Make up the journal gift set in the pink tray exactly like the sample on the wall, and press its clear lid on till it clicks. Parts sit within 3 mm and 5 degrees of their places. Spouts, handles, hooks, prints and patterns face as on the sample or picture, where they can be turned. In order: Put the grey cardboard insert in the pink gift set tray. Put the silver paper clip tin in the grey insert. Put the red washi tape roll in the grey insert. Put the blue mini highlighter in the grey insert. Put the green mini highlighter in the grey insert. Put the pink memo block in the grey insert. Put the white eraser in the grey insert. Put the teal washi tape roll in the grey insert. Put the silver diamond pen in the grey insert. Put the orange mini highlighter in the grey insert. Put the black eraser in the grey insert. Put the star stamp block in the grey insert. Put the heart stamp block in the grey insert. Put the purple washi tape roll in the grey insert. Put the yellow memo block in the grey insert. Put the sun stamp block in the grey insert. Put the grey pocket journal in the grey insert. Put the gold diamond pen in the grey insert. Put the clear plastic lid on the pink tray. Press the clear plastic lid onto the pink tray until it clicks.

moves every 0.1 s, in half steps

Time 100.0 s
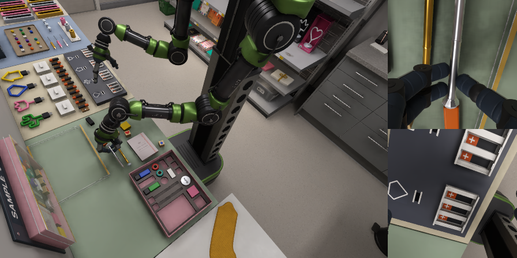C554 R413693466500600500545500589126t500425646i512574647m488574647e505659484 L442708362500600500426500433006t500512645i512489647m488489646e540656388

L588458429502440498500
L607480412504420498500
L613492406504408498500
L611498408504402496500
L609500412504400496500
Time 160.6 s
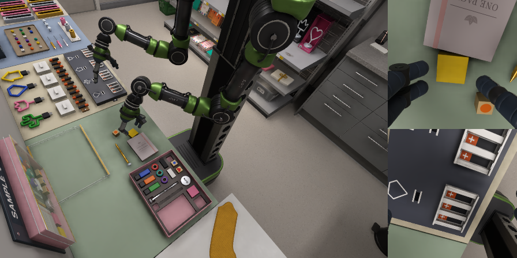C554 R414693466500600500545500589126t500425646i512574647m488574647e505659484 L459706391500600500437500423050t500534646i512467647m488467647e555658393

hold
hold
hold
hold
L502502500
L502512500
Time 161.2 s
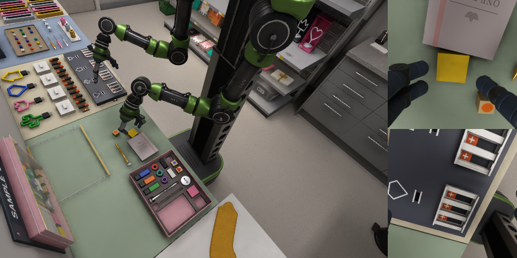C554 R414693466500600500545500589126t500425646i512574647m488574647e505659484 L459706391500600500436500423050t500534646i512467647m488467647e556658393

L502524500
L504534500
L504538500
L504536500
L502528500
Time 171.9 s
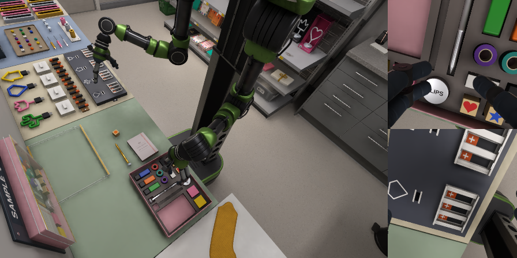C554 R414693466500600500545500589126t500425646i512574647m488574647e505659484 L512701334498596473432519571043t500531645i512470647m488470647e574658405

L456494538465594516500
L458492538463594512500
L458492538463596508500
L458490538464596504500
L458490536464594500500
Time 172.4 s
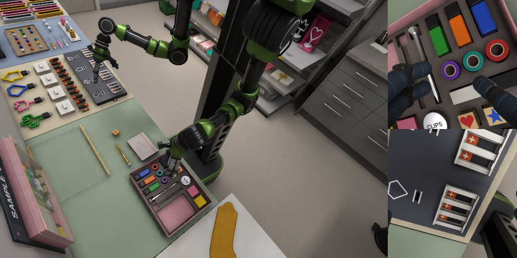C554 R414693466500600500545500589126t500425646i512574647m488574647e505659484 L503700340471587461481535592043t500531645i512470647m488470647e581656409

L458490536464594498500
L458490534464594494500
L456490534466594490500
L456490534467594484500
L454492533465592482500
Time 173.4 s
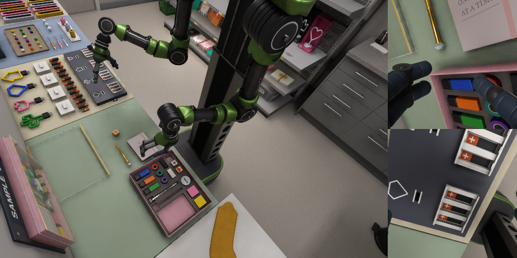C554 R414693466500600500545500589126t500425646i512574647m488574647e505659484 L483697355445581482581557511043t500531645i512470647m488470647e578658398

L452502535461590478500
L452504535461590476500
L452506537461590476500
L450508537463590474500
L450510537466590470500
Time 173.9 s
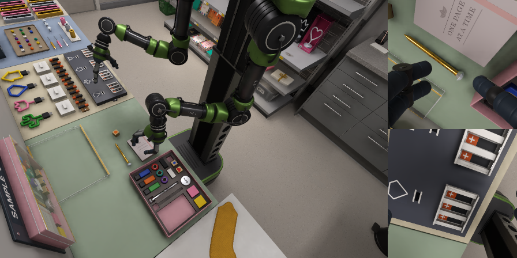C554 R414693466500600500545500589126t500425646i512574647m488574647e505659484 L473699363451587493575538445043t500531645i512470647m488470647e572659393

L448510537468590468500
L446510537472590462500
L446508539476588459500
L444506539481588453500
L446504539485588449500
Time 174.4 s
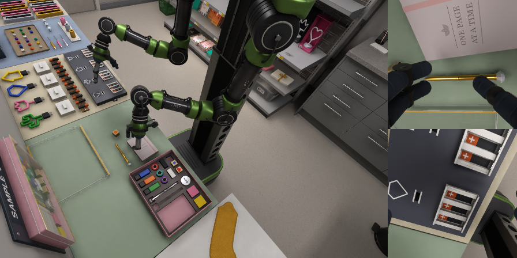C554 R414693466500600500545500589126t500425646i512574647m488574647e505659484 L464701370473596500538510408043t500531645i512470647m488470647e558659391

L444500539489588449500
L442500541493588452500
L435500546494592460500
L431500552494596470500
L429504554495594482500
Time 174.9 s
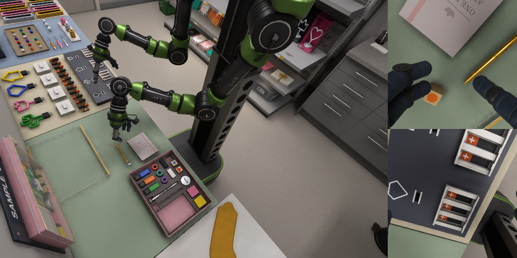C554 R413693466500600500545500589126t500425646i512574647m488574647e505659484 L450702381506600499470501405043t500531645i512470647m488470647e539655393

L431508554496586492500
L441514547498566498500
L456518536498540502500
L473518523
hold
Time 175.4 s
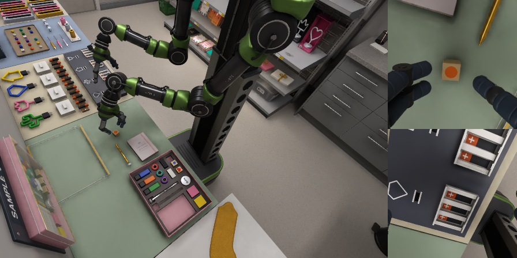C554 R414693466500600500545500589126t500425646i512574647m488574647e505659484 L440705389508600494438500421043t500531645i512470647m488470647e533653396

hold
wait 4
L502498498
hold
hold
L506518498502502500500t500496501i500505500m500505500
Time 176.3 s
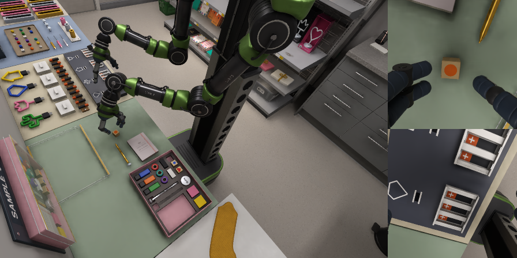C554 R413693466500600500545500589126t500425646i512574647m488574647e505659484 L439705389507600494438500422043t500530645i512470647m488470647e532653396

L508536500
L508548500t500499500i500502500m500501500
L504544500t500495499i500505499m500504499
L504530500t500499500i500501500m500501500
Lt500499500
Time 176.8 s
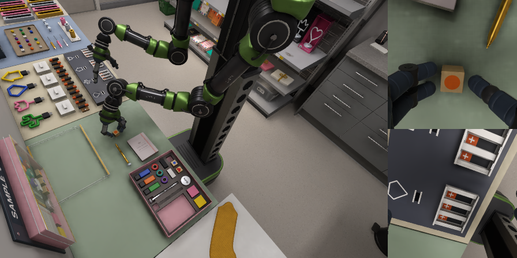C554 R413693466500600500545500589126t500425646i512574647m488574647e505659484 L440713389507600495437500422033t500526645i512476647m488475646e533653395

hold
hold
hold
Lt500495500i500505500m500505500
hold
Lt500495500i500505500m500505500
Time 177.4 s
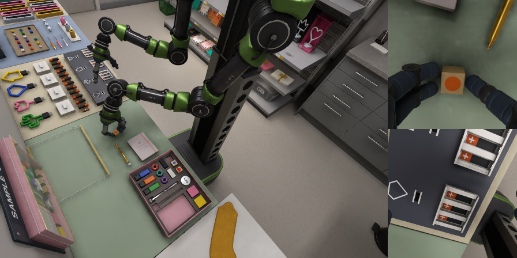C554 R414693466500600500545500589126t500425646i512574647m488574647e505659484 L440714389507600495437500422025t500522645i512479647m488479647e533653395

Lt500495500i500505500m500505500
Lt500495500i500505500m500505500
Lt500501500i500501500m500505500
Lt500497499i500503499m500502499
Lt500493497i500505498m500503498
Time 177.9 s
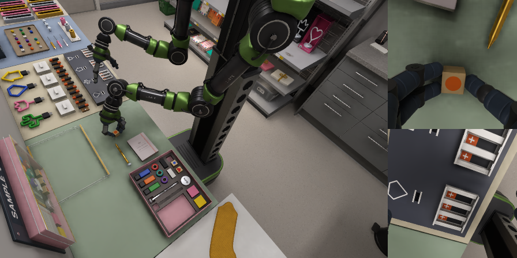C554 R414693466500600500545500589126t500425646i512574647m488574647e505659484 L440714389507600495437500422021t500520646i512482647m488482647e533653395

Lt500490497i500507498m500505498
Lt500491497
L502486498m500506498
L502466498i500507497
L516442493
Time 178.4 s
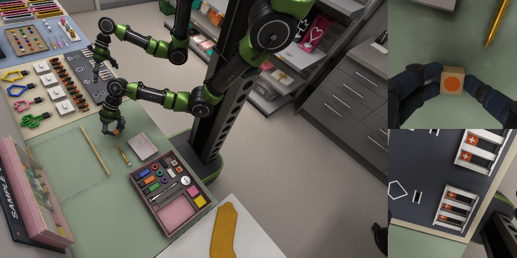C554 R413693466500600500545500589126t500425646i512574647m488574647e505659484 L440711389507600495437500422019t500519645i512482647m488482646e533653395

L539426484502504498500
L576432468504508496500
L613454454508512494500
L639478442508514492500
L652492436511516491500
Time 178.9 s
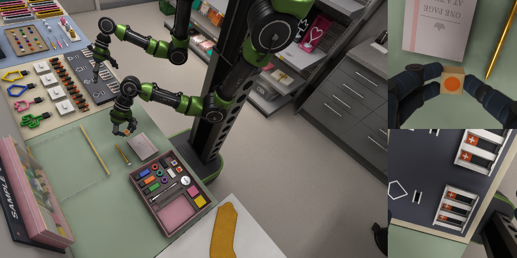C554 R414693466500600500545500589126t500425646i512574647m488574647e505659484 L458701381510600498432505426019t500519645i512482646m488482646e547657392

L654498434511516489500
L654500434511518489500
L652500436509516488500
L652500436509516488500
L639500442507514490500
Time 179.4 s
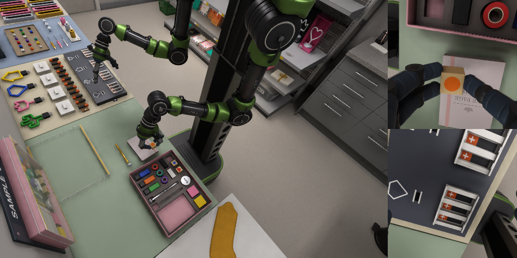C554 R414693466500600500545500589126t500425646i512574647m488574647e505659484 L486701368516599503426515435019t500519645i512482646m488482646e573659393

L623504451506510492500
L596508461
L568510474
L543510484500502498500
hold
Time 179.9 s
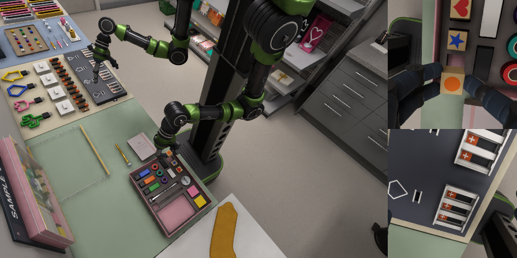C554 R414693466500600500545500589126t500425646i512574647m488574647e505659484 L505702360520598506423519439019t500519645i512482646m488482646e586656400

hold
L504500498498500500500
hold
hold
L500512500500500498500
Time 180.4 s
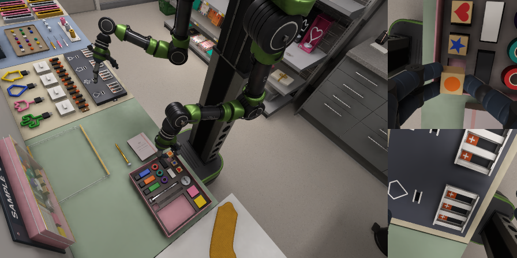C554 R414693466500600500545500589126t500425646i512574647m488574647e505659484 L506703360520598505423519439019t500519645i512482646m488482646e587656401

L500526500
L500534500
L502534500
L502530500
L502526500
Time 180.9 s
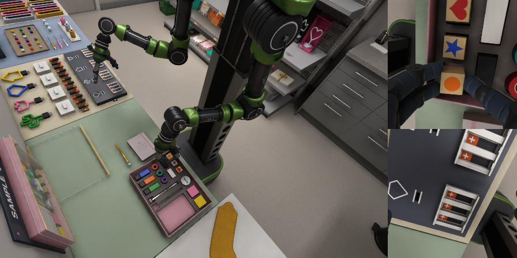C554 R414693466500600500545500589126t500425646i512574647m488574647e505659484 L505709359521598505423520439019t500519645i512482646m488482646e587656401

L502518500500500500500
L500508500
hold
L500500500
hold
hold
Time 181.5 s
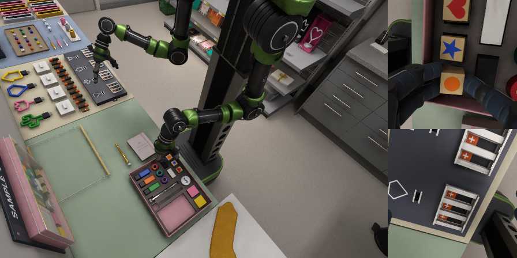C554 R414693466500600500545500589126t500425646i512574647m488574647e505659484 L505711359522597505423520439019t500518645i512482646m488482646e586656401

hold
hold
L500500500
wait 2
Lt500494498i500505498m500505498
Lt500498500i500502500m500502500
Lt500501500i500499500m500499500
Lt500502500i500498500m500498500
Lt500503500
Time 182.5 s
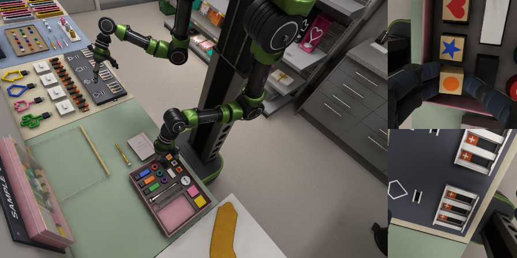C554 R414693466500600500545500589126t500425646i512574647m488574647e505659484 L505711359522598505423520439022t500519645i512479647m488479647e586656401

Lt500502500
L502498502t500502500
L502486502
L502472500t500503501
L502458500
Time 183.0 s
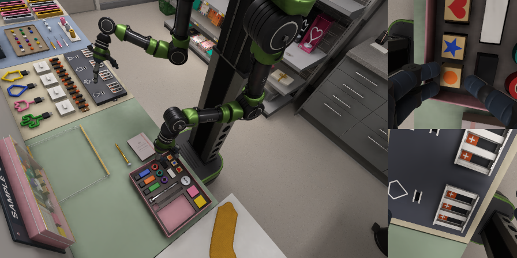C554 R414693466500600500545500589126t500425646i512574647m488574647e505659484 L505709359522598505423520439025t500522645i512479647m488479646e586656401

L502450500
L502454500i500499500
L502464500m500499500
hold
L502490500
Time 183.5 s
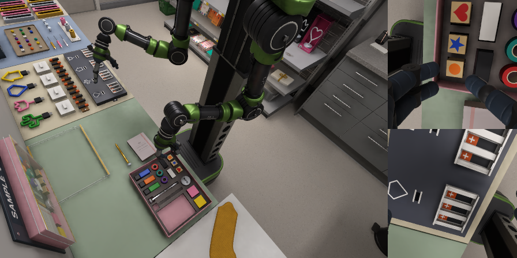C554 R414693466500600500545500589126t500425646i512574647m488574647e505659484 L505701359521598505423520439026t500522646i512478647m488479646e585656400

hold
hold
hold
L485500509500500502500t500505500i500496500m500496500
L465500520500500506500t500513500i500488500m500488500
L432498534497498514500t500520500i500480500m500480500
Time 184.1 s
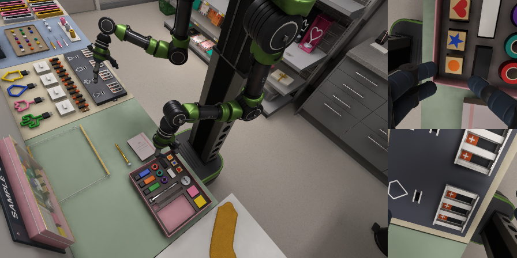C554 R414693466500600500545500589126t500425646i512574647m488574647e505659484 L503701360521598505423519439036t500527646i512474647m488474647e584657399

L405498545495494520500t500524500i500475500m500475500
L389502554493492526500t500525500i500474500m500474500
L385506556492492528500
L399516550493494524500
L416522541495496518500
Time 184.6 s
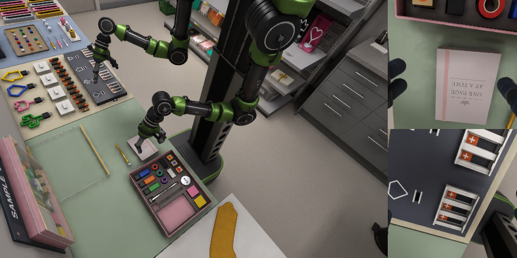C554 R414693466500600500545500589126t500425646i512574647m488574647e505659484 L482702370505600501424505435098t500558646i512443647m488443647e577658393

L442526531497498512500
L463524520
L481516509
L494508504
hold
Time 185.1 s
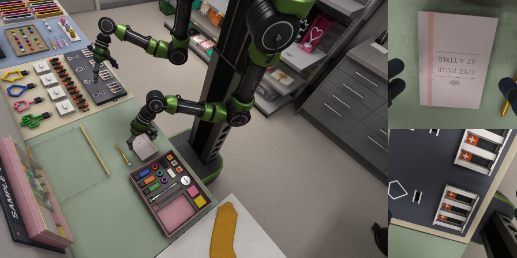C554 R414693466500600500545500589126t500425646i512574647m488574647e505659484 L473706375501600500425500434099t500559646i512442647m488442647e572659392

hold
hold
L502512500500498500500
L502524498
L504536498
L504540498
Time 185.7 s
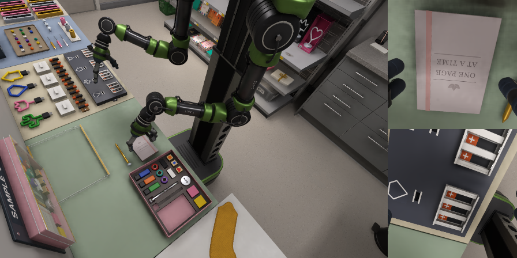C554 R414693466500600500545500589126t500425646i512574647m488574647e505659484 L473710374501600500425501434099t500559646i512442647m488442647e572659392

L504536500500500502500
L502530500
hold
L502508500
hold
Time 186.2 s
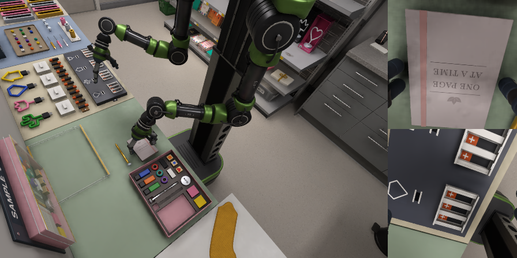C554 R414693466500600500545500589126t500425646i512574647m488574647e505659484 L473715374500600500425500434099t500559646i512442647m488442647e573659392

hold
Lt500497500i500503500m500504500
Lt500496500i500504500
Lt500496500i500504500m500504500
Lt500496500i500504500m500505500
Lt500496500i500504500
Lt500496500i500504500m500505500
Lt500501500i500505500m500500499
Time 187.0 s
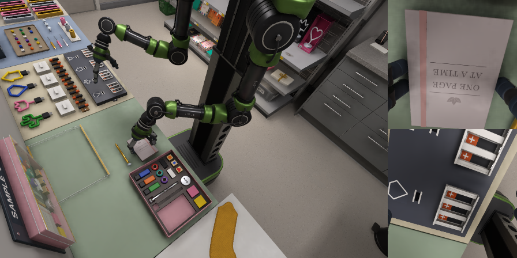C554 R414693466500600500545500589126t500425646i512574647m488574647e505659484 L474715374500600500425500434088t500554646i512449647m488448646e573659392

Lt500499500i500501500m500501500
Lt500494500i500504500m500504500
Lt500488500i500506500m500508501
L502496500t500487500i500508500m500509500
L502476500t500487500i500510500m500510500
L504452498500498500500m500511500
L513428483500490500500
L526420461500478500500
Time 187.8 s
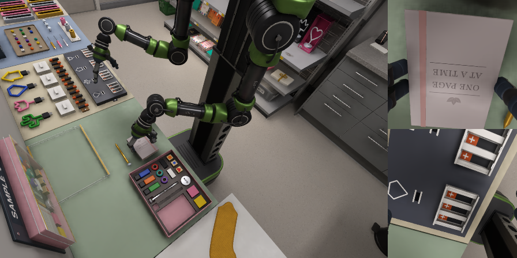C554 R414693466500600500545500589126t500425646i512574647m488574647e505659484 L474709374500600500426500433085t500552645i512449647m488449646e573659392

L550438425502456498500
L570464392502436498500
L583484370502418498500
L588494363502406498500
L588498363502400498500
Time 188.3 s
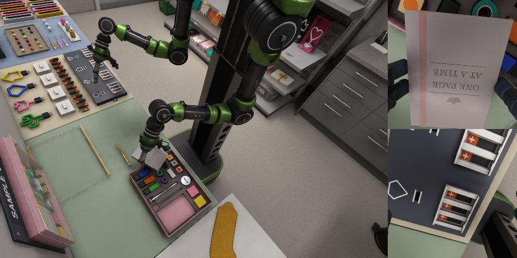C554 R414693466500600500545500589126t500425646i512574647m488574647e505659484 L486702353500600502461502408085t500552645i512449647m488449646e574658395

L588498365504396498500
L588498365502396498500
L588498363502398498500
L588498363502404498500
L586498367502414500500
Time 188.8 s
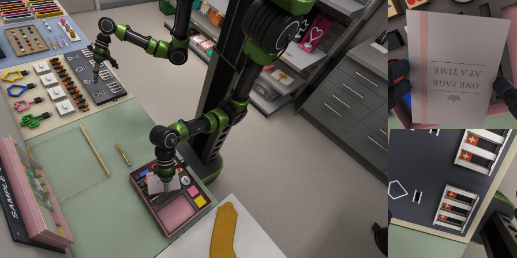C554 R414693466500600500545500589126t500425646i512574647m488574647e505659484 L503702325498600505531506405085t500552645i512449647m488449646e565659392

L577502382502432500500
L566504399500450500500
L550508425500468498500
L535510448
L520508471
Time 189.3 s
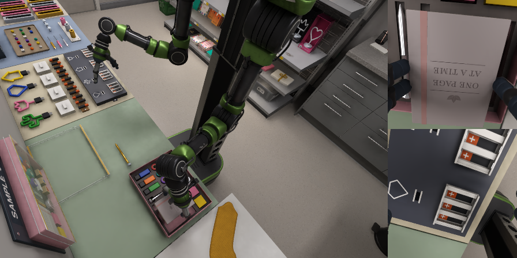C554 R414693466500600500545500589126t500425646i512574647m488574647e505659484 L514703306496600506561507421085t500552645i512449647m488449646e559658384

hold
L504500498498500500500
hold
hold
hold
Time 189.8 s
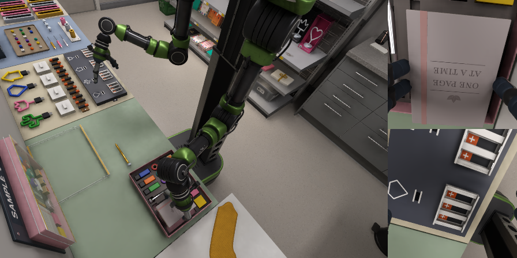C554 R414693466500600500545500589126t500425646i512574647m488574647e505659484 L516704304496600505562506422085t500552645i512449647m488449646e559658383

hold
L500508500
L498520500500502502500
L498528500
L500530500
L502528502
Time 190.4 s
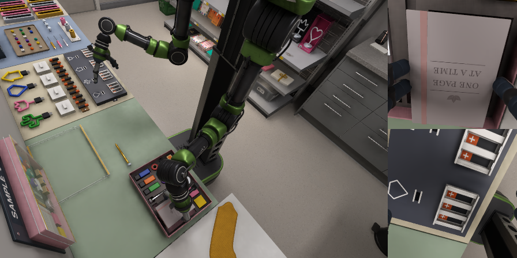C554 R414693466500600500545500589126t500425646i512574647m488574647e505659484 L515708304496600505562507422085t500552645i512449647m488449646e559658384

L502526502
hold
hold
hold
hold
L500500500t500491500i500508500m500508500
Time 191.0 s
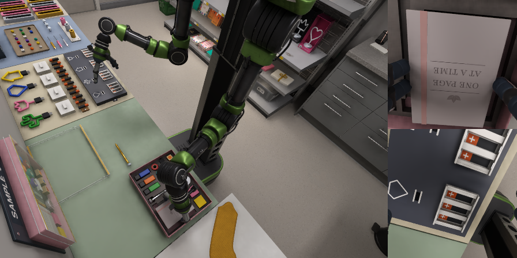C554 R414693466500600500545500589126t500425646i512574647m488574647e505659484 L516711304495600505562507422085t500552645i512449647m488449646e559658384

Lt500497500i500503500m500503500
Lt500501500i500499500m500499500
Lt500502500i500498500m500498500
L502498502t500503500i500496500m500496500
Li500497500m500497500
hold
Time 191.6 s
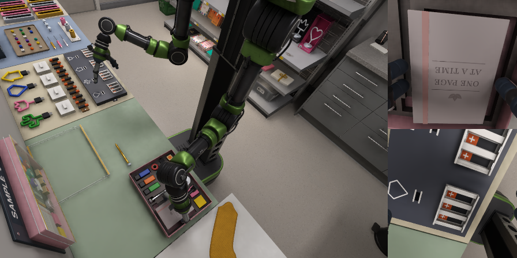C554 R414693466500600500545500589126t500425646i512574647m488574647e505659484 L515711304495600505562507422093t500556645i512446647m488446646e559658384

hold
L502498500498500498500
L502498500492500494500
L502496500485500487500
L502492502479500483500
L502490502475500481500
